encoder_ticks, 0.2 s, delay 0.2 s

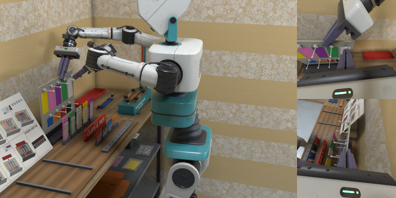R joints 101 22 -101 42 -43 77 -69, 643 -105 1080, 6 61 -79, 100 -9 0, 6. L joints 99 -11 -98 76 47 -71 100, 590 -184 1068, 78 -20 -60, -9 -97 21, 3. Torso joints 391. Base. Camera -162 1564 1623, 19 -92 -34, -98 -21 1
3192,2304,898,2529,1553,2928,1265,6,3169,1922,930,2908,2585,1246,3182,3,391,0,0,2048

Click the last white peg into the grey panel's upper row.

3183,2297,892,2522,1547,2926,1258,0,3165,1920,929,2895,2583,1254,3175,0,391,0,0,2048
